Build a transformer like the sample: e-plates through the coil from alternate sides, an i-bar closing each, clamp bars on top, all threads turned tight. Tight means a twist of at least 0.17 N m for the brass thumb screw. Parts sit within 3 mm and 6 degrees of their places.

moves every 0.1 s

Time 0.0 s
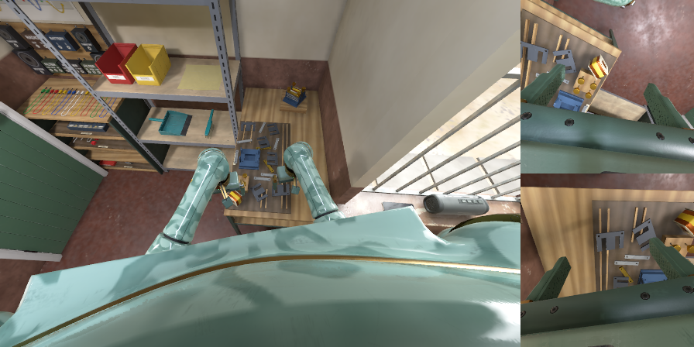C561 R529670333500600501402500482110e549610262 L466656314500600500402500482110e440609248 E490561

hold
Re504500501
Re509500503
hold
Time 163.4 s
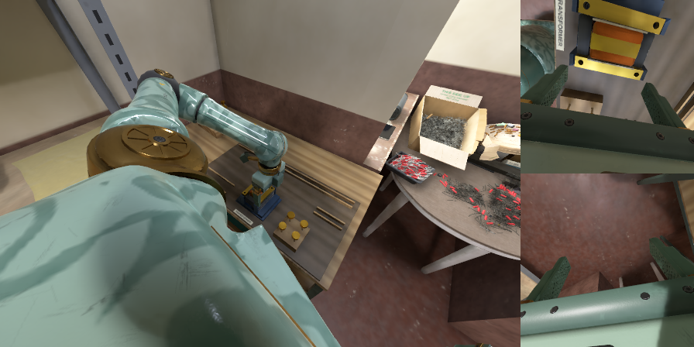C548 R593616233501600500449500586110e601563161 L506628345500600500562500578102e441545357 E560548

L514469490
L510471492
L505482496
L501494499
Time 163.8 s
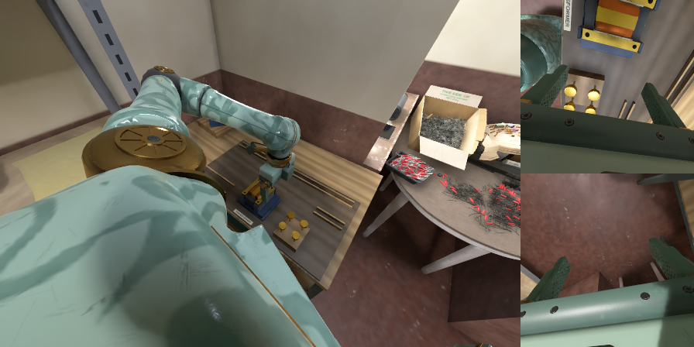C548 R593616233501600500449500586110e601563161 L510617342500600500562500578102e443544358 E560548

hold
hold
B499497503
B494489510
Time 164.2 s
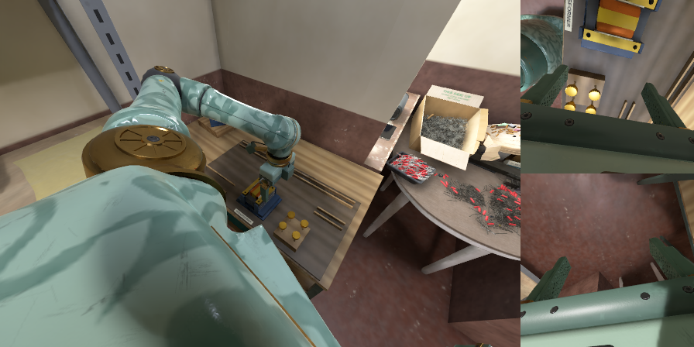C548 R592616232501600500449500586110e601563161 L510617341500600500562500578102e443544358 E560548

B489479519
L499498496 B487474525
B487474524
B490480519
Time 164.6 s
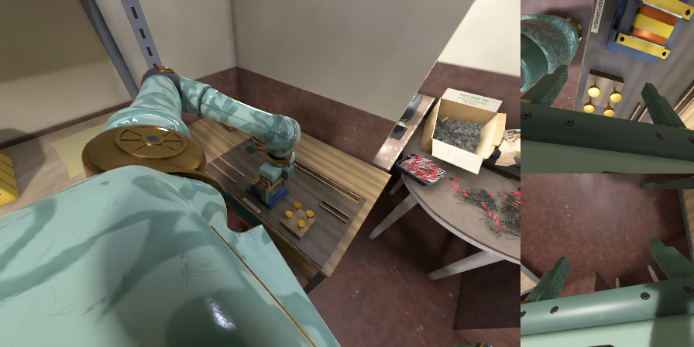C548 R593616233501600500449500586110e601563162 L510616342500600500562500578102e443544359 E560548

B495490510
hold
hold
hold
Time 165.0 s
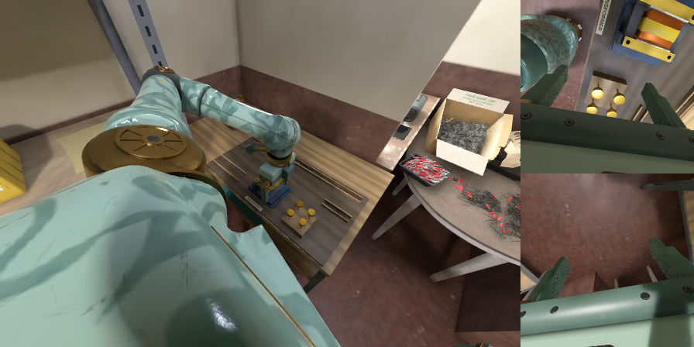C548 R593616233501600500449500586110e601563161 L510617341500600500562500578102e443544358 E560548

hold
hold
hold
L501500500500496500500
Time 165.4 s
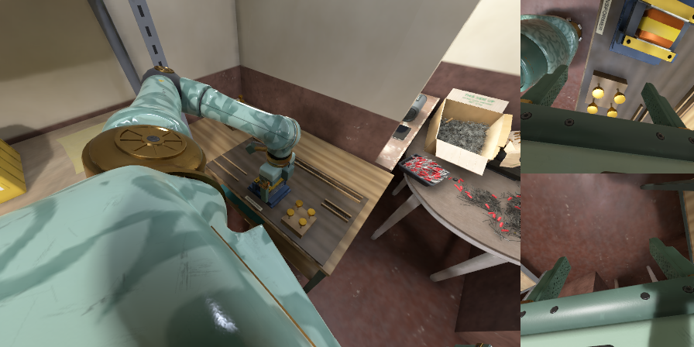C548 R593616233501600500449500586110e601563161 L510617341500600500561500579102e443544358 E560548

L503500499500492500500
L506499499500485500500
L509499499500477500460
L513500498500468500460
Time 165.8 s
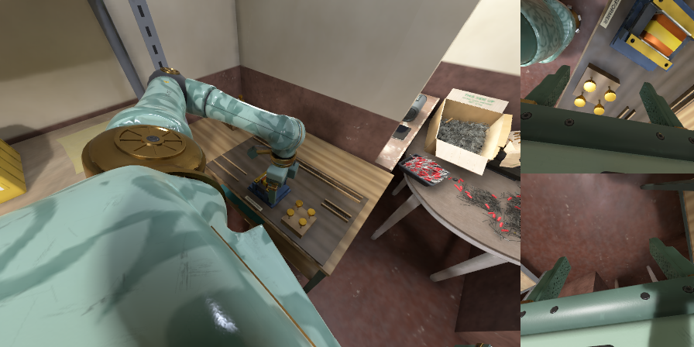C548 R593616233501600500449500586110e601563161 L514616341500600500536500593082e445545359 E560548

L516500497500462500460
L517499497500458500470
L518500497500454500500
L518500497500453500500
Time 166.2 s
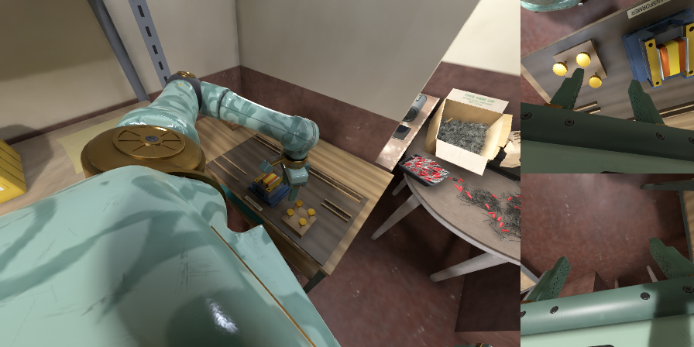C548 R593616233501600500449500586110e601563161 L522617340500600500471500596054e453547360 E560548

L518500497500454499500
L518504497500456499500
L516510497500459500500e520502502
L514517498500466500500e518505501
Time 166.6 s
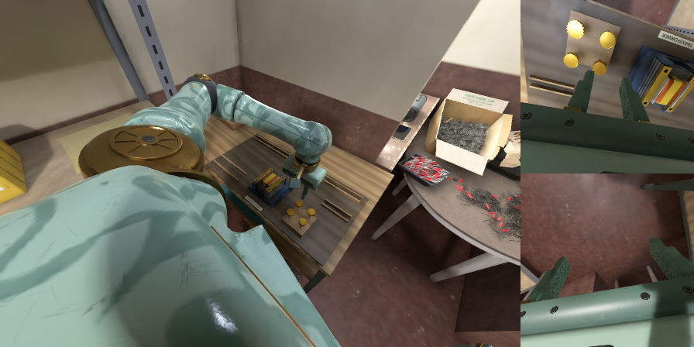C548 R592616233501600500449500586110e601563161 L529620339500600500419500559036e462549361 E560548

L511520498500473499500
L506518498500482499500
L503512499500489500500
L501506499500495500500
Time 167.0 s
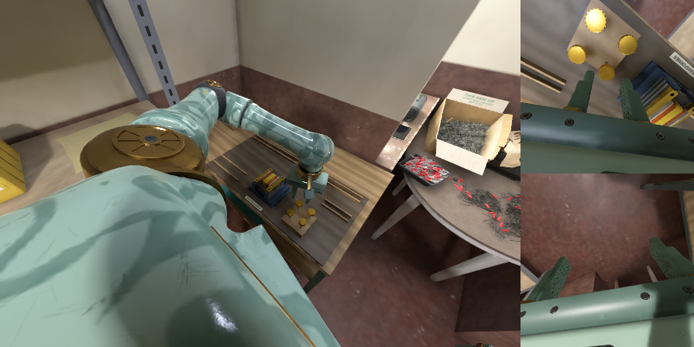C548 R592616233501600500449500586110e601563161 L532627338499600500407500537036e467552361 E560548

hold
hold
hold
R500499500 L500500500
R500496500e501491500 Le501498499
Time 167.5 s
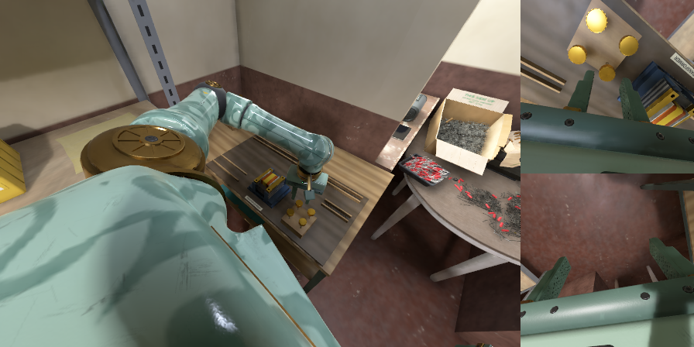C548 R592616233501600500449500586110e601563161 L532627338500600500407500537036e467553361 E560548

R500493500e502483500 Le501496498
R499490499e501481500 Le501495498
R499487499e501480500 L499501499e502493498
R500485500e500477500 Le502491497
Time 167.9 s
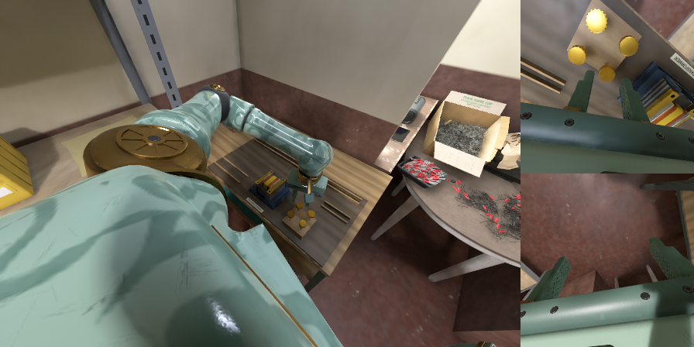C548 R594616233501600500449500586110e603560162 L533632339500600500407500537036e469555361 E560548

R500483500e499475500 Le502491496
R500481500e499474500 Le502490496
R499480500e499474500 Le503489496
R499480499e499474500 Le503489496
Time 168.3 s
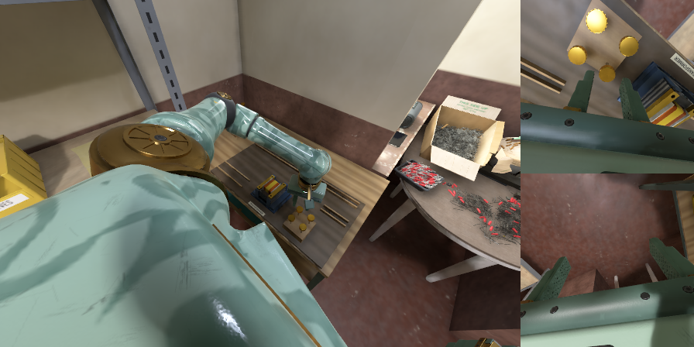C548 R595616234501600500449500586110e604557163 L535640340500600500407500537036e471558360 E560548

R500479500e499474500 Le503489496
R500480499e499475500 Le503489495
R500482500e499477500 Le503490496
R500483500e499479501 Le503491496
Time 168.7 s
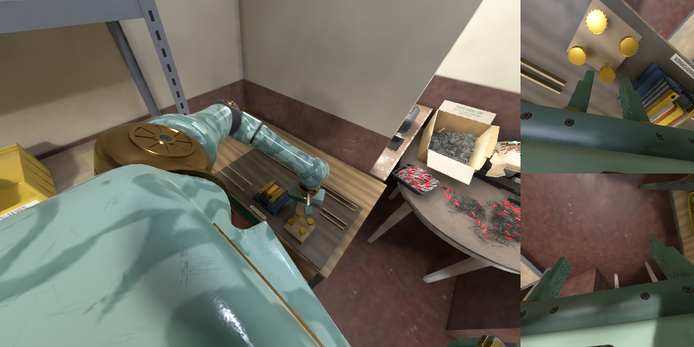C548 R597617235501600500449500586110e605554164 L536649341500600500407500537036e474562359 E560548

R500485500e500481501 L500499500e502492496
R499487500e500483501 Le502493497
R499491499e500487501 L499498500e501494498
R500493500e500490500 Le500496499
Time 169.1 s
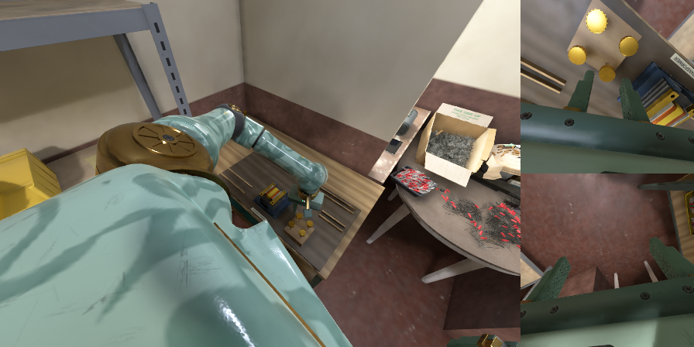C548 R597617236501600500449500586110e606553165 L537654341500600500407500537036e476565358 E560548

Re501493501
hold
hold
hold
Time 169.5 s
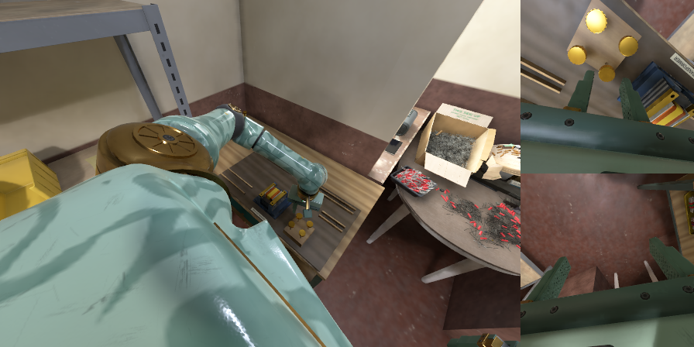C548 R597617236501600500449500586110e606551165 L537655341500600500407500537036e476565358 E560548

L500503500
L501507500500499500500
L501511500
L501514500500499500500
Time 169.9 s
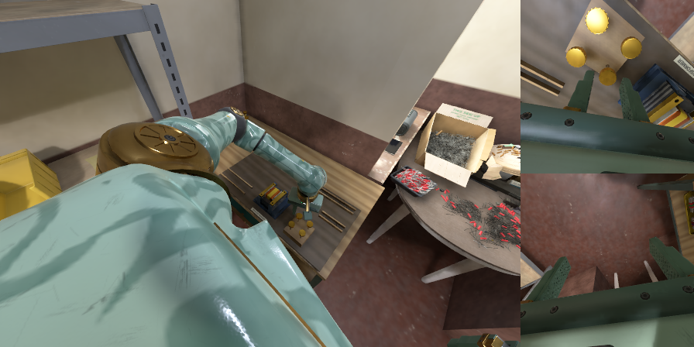C548 R597617236501600500449500586110e606551165 L537659342500600500407500536036e477567357 E560548

L500513500500499500500
L499508500
L500503500
L500501500500500500464
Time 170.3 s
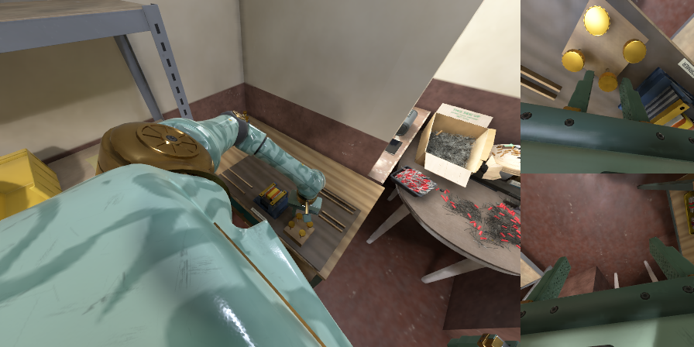C548 R597617236501600500449500586110e606551165 L537662342500600500406500535034e478569356 E560548

hold
hold
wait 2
Le494508497
Le488517493
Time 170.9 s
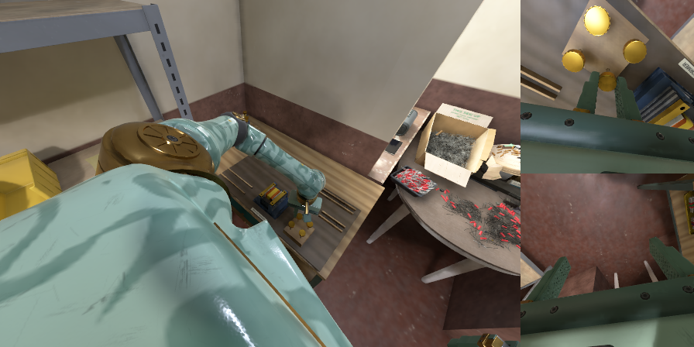C548 R597617236501600500449500586110e606551165 L537662342499600500406500535023e477570355 E560548

Le486520491
Le487521489
L500500499e488521488
Le489522486
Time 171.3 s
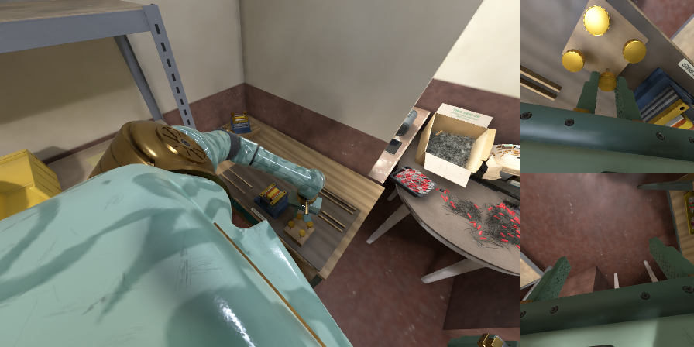C548 R597617236501600500449500586110e606551165 L537662342500600500406500535023e472580351 E560548

Le490523484
L500500500500499500500e491523483
Le492523481
Le493524478
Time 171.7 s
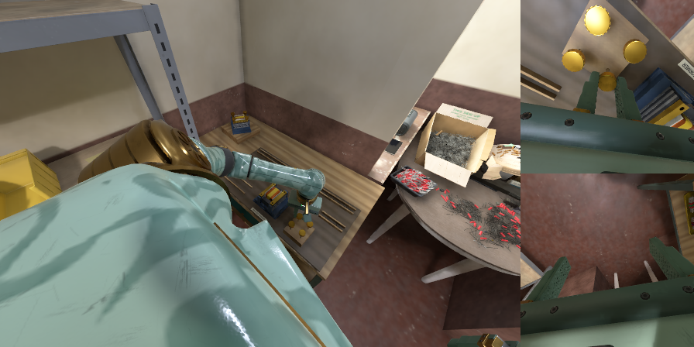C548 R597617236501600500449500586110e606551165 L538662342500600499406500535023e468590343 E560548

Le495524475
L499500499e497524473
Le499524470
Le503523468
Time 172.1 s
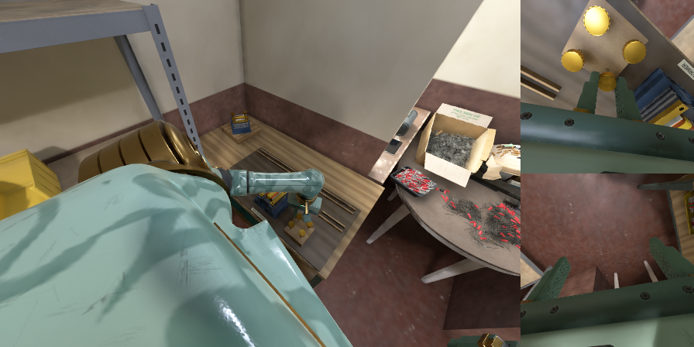C548 R597617236501600500449500586110e606551165 L537662342500600500406500535023e466600331 E560548

Le506522466
Le509521465
Le512518464
L500496499e511512474
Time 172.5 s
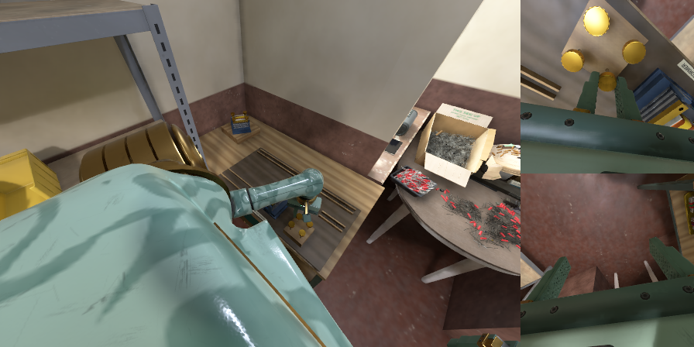C548 R597617236501600500449500586110e606551165 L537662342500600500406500535023e469609316 E560548

L500491500e506504489
L500486500e503501498
L500482500e503500501
L500481500
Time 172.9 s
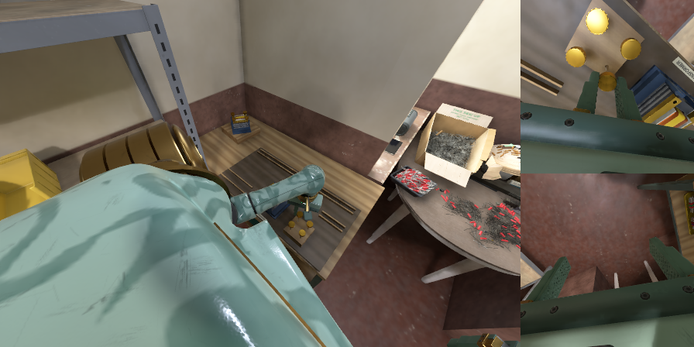C548 R597617236501600500449500586110e606551165 L537656342500600500406500535023e471610313 E560548

L500480501500499501500
L499481502500497501500
L498482504500494500500
L495477509500487500500e503498505
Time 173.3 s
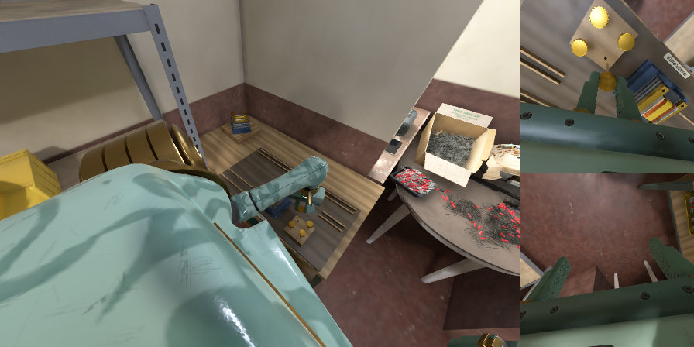C548 R597617236501600500449500586110e606551165 L537648343500600500405500531023e472610313 E560548

L491469516500479500500e498492518
L487471522500471500500e495490522
L483478528499463501500e492489522
L481487532499458501500e490490520
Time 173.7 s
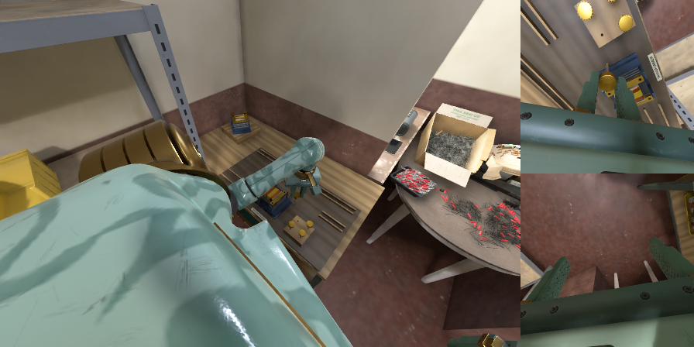C548 R597617236501600500449500586110e606551165 L531637352500600500401500488023e470607321 E560548

L480495534500455500500e490492514
L480499535501454500500e492494510
L479499535501454501500e495495507
L483498531502460500500e522508486
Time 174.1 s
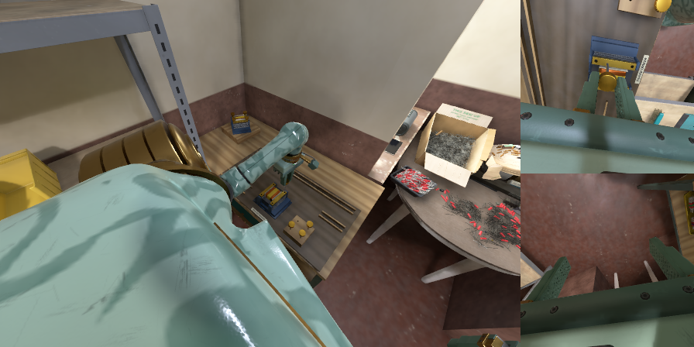C548 R597617236501600500449500586110e606551165 L522635367500600499432499426023e467604327 E560548

L487499523502470500500e550516466
L488501516500475501500e548509472
L489503515500477502500e528500490
L489509517501476502500e511498500
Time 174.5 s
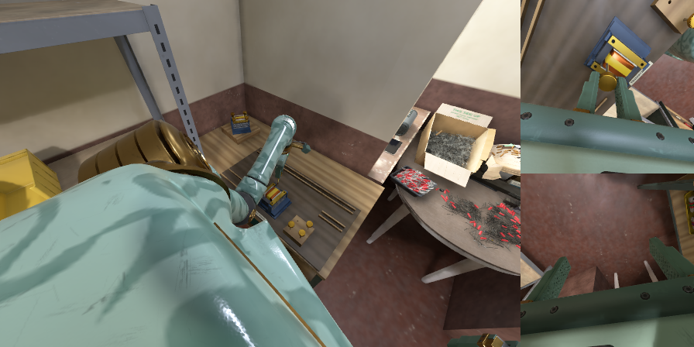C548 R597617236501600500449500586110e606551165 L517636377500600499469499405023e484607318 E560548

L489514516501478501500e504498502
L492515512501485500500e500499500
L497512506502492500500e499501499
L499505502
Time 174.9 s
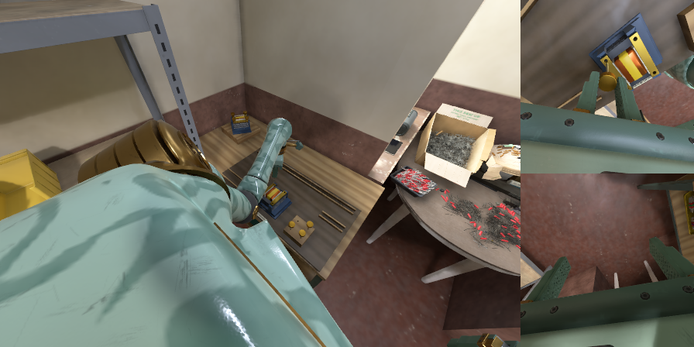C548 R597617236501600500449500586110e606551165 L514642382500600500494500400023e485607318 E560548

hold
L500500500500500500500
hold
hold
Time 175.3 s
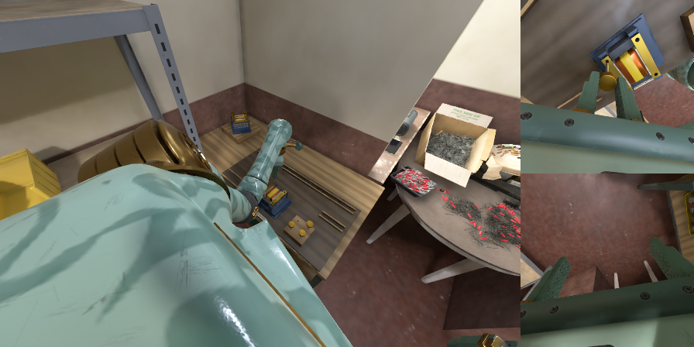C548 R597617236501600500449500586110e606551165 L514642382500600500494500400023e485607318 E560548

hold
L500501500
L500503501499500499500e503499499
L500505500e504500498
L500505500e501501498
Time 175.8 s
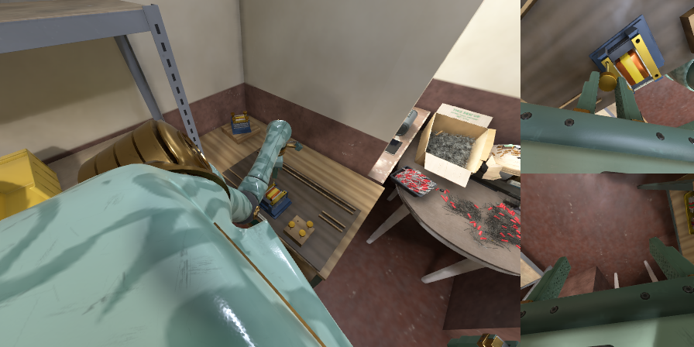C548 R597617236501600500449500586110e606551165 L514644382501600499494499400023e486607318 E560548

L500505500e499501499
L499505500e499501499
L499505500e499501498
L500505499e499500498
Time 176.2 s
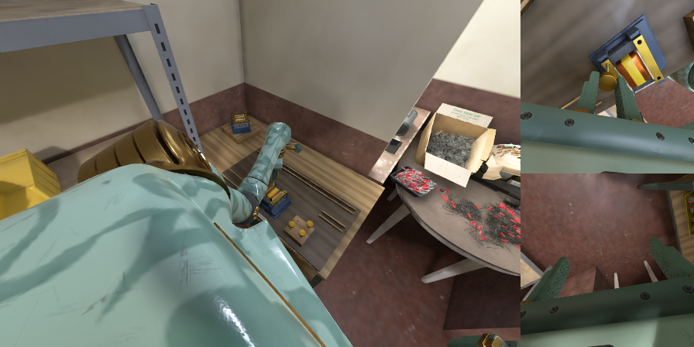C548 R597617236501600500449500586110e606551165 L514646383500600499494499400023e485607317 E560548

L500505499e499500498
L500505500e499501499
L500505500e500501499
L499505500e500501498
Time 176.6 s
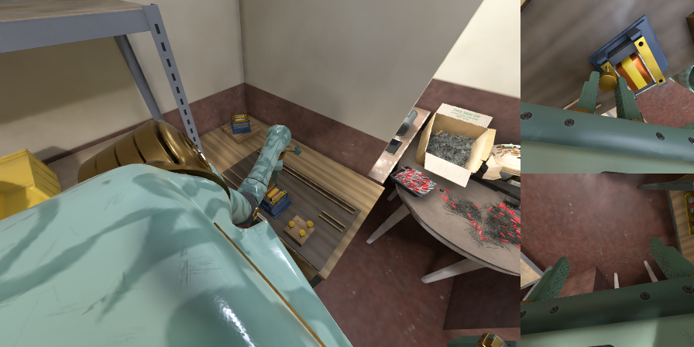C548 R597617236501600500449500586110e606551165 L514649383500600499494499400023e485607317 E560548

L500505499e500501498
L500505499
L500505500
L500505500
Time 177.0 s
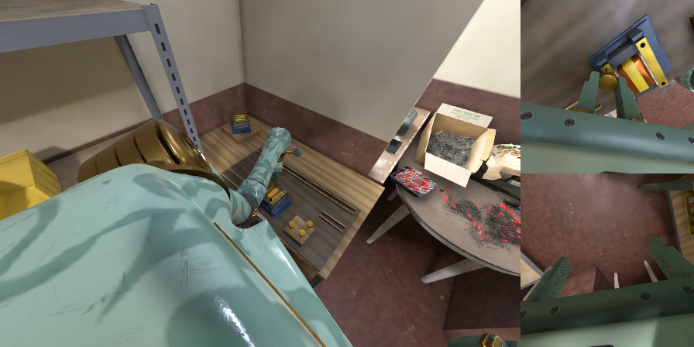C548 R597617236501600500449500586110e606551165 L514651382500600499494499400023e485607317 E560548

L500505500
L500505499
L500505499
L500505500
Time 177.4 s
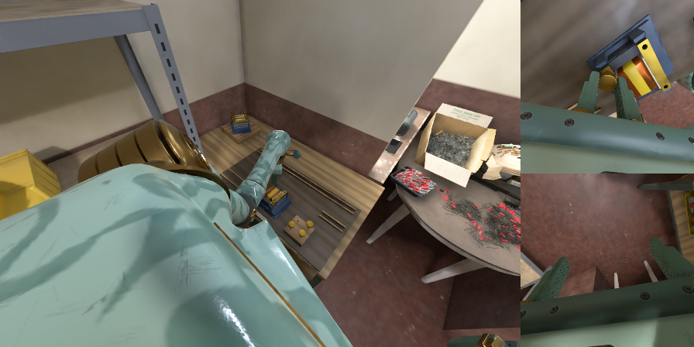C548 R597617236501600500449500586110e606551165 L514654382500600499494500400023e484608317 E560548

L500505500
L500505499
L500505499
L500505499
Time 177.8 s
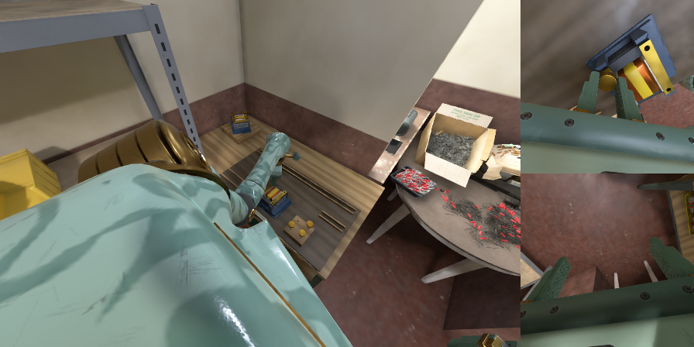C548 R597617236501600500449500586110e606551165 L514656382500600500494500400023e483608317 E560548

L500499500
hold
hold
hold
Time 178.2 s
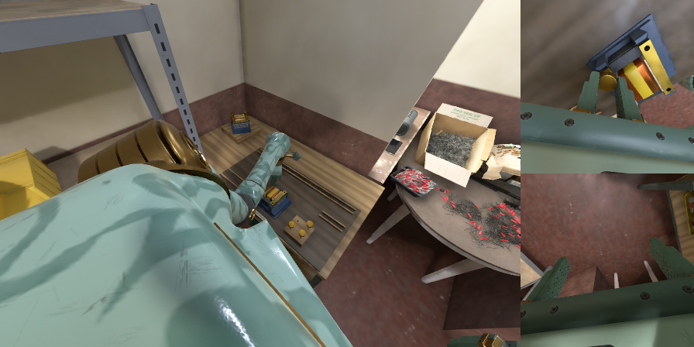C548 R597617236501600500449500586110e606551165 L514656382500600499494499400023e483608317 E560548

hold
hold
L501499499500525499500
L501499499500550499500
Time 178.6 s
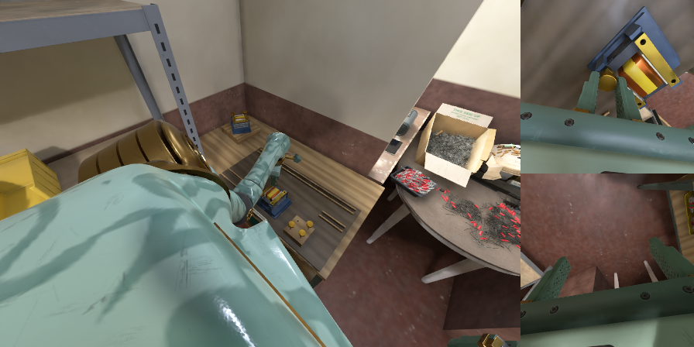C548 R597617236501600500449500586110e606551165 L514656382500600500468500405023e481608317 E560548

L500499500500558499500
L500499500500558499500e475495514
L500499500500558499500
L500499500500558499500
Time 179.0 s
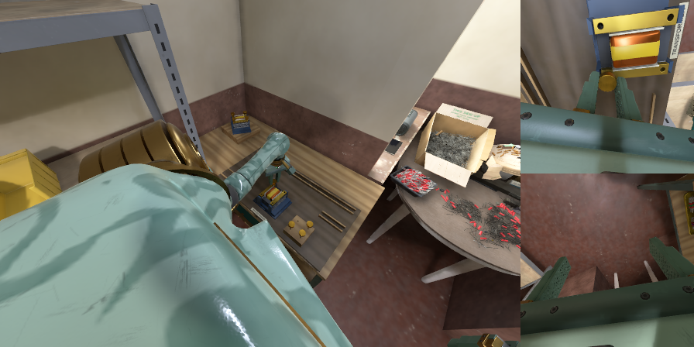C548 R597617236501600500449500586110e606551165 L514656382500600500406500466023e471606323 E560548

L500499500500558499500
L500499500500558499500
L500500500500558499500
L500500500500558499500
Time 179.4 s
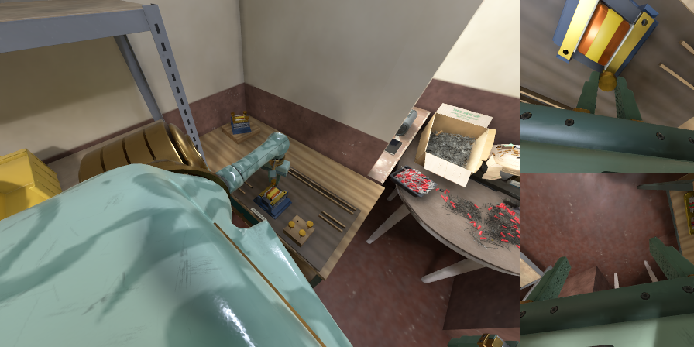C548 R597617236501600500449500586110e606551165 L514656382500600500414500552023e464602329 E560548

L500500500500558499500
L500500500500558499500
L500499500500558499500e493493507
L500499500499558499500
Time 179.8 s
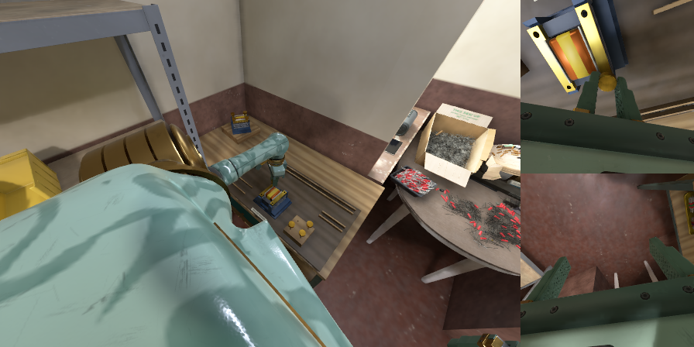C548 R597617236501600500449500586110e606551165 L514656382501600500487500599023e460598333 E560548

L500499500499558499500
L500499500500558499500
L500499500500558500500e496495506
L500499500500559500500
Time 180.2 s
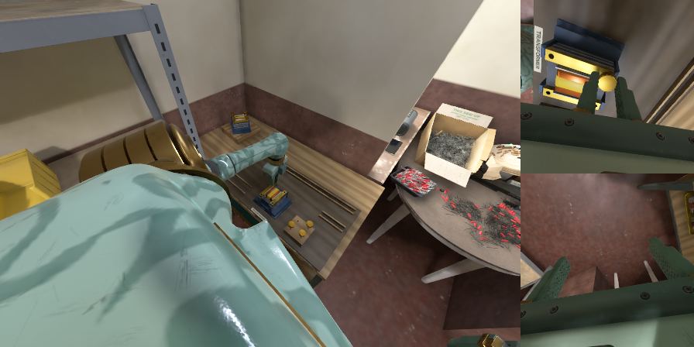C548 R597616236501600500449500586110e606551165 L514656382501600499569500572023e458595337 E560548

L500499500500558499500
L500499500501558499500
L500499500501559499500e497495504
L500499500500558499500
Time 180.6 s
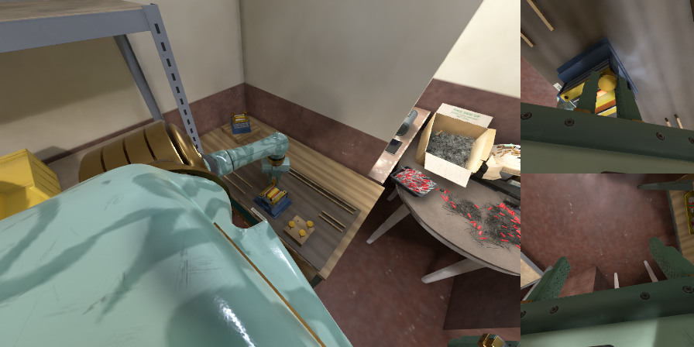C548 R597616236501600500449500586110e606551165 L514656382500600499600500502023e456592339 E560548

L500499500500558499500
L500499500500554499500e498497503
L500499500500533499500
hold
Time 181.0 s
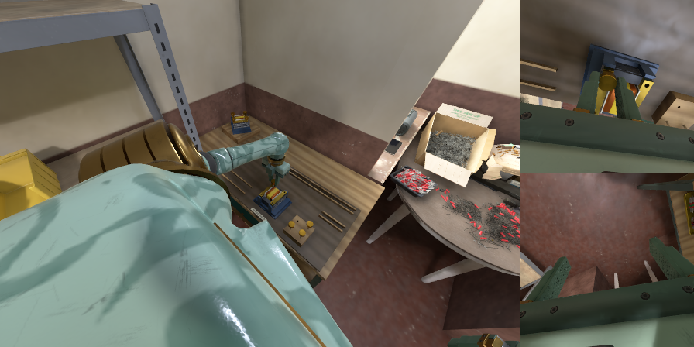C548 R597616236501600500449500586110e606551165 L514656382500600499576500435023e456591341 E560548

L500499500500502499500
hold
hold
L500499500500475500510
L500499500500450500500
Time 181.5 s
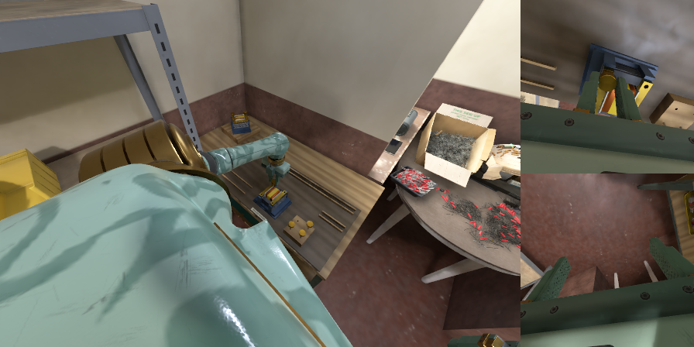C548 R597616236501600500449500586110e606551165 L514656382500600499584500446025e456591340 E560548

L500499500500443500500
L500501499500442500500e503507494
L500501499500441500500
L500500500500442500500
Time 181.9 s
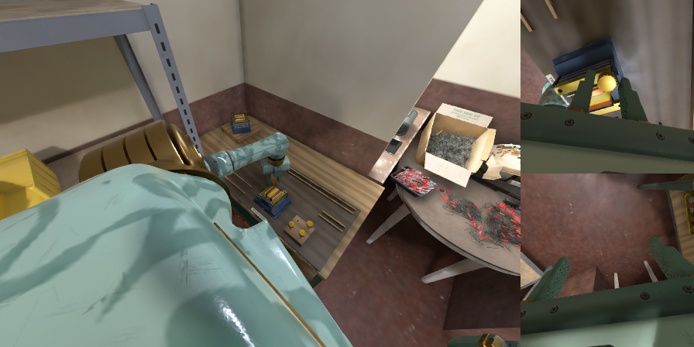C548 R597616236501600500449500586110e606551165 L514656382501600499595499532033e456593338 E560548

L500499500500442501500
L500499500500442501500e505507493
L500499500500441500500
L500500499500442500500
